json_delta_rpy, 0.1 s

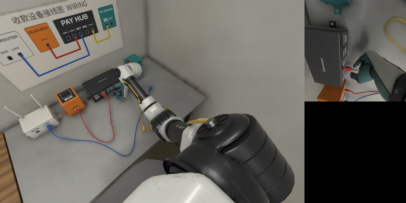R 602 -236 60, 53 77 -35, -14 -33 -93, 7, tips 14 31 125, 15 63 125, 7 43 73, -10 41 64, -22 40 57. Base. Head -43 52. Camera 55 -55 662, 44 -42 -79, -68 -74 1

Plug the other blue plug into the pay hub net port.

{"arm": {"position": {"x": -1.1, "y": -0.4, "z": 0.8}, "rotation": {"roll": 0.0, "pitch": -0.7, "yaw": 0.4}, "grip": 0.08}}
